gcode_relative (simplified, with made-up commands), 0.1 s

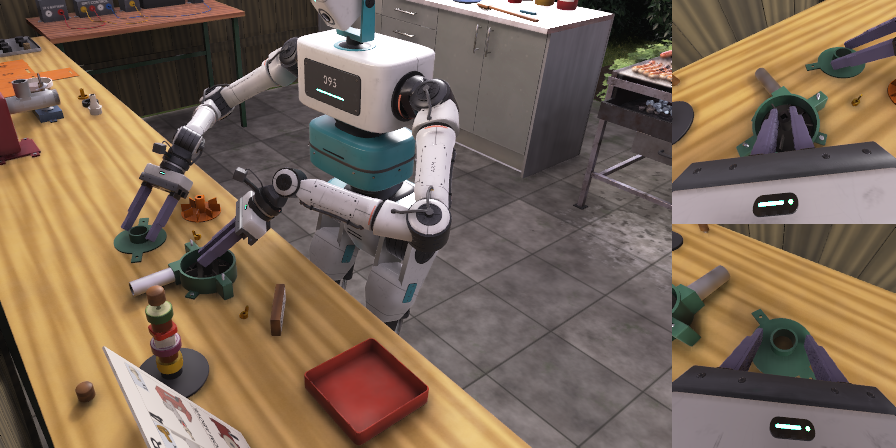R 598 -201 26, 73 21 -65, 27 -96 0, 78. L 550 41 57, 62 -42 -66, -56 -83 0, 22. Base. Camera 1023 1011 792, -56 -63 -53, -75 66 0

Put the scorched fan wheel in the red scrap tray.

T1 G91 G1 X-6.6 Y-1.7 Z9.8
T2 G91 G1 X0.1 Y0.1 Z-0.5 A0.0 B0.0 C0.0 S0.0
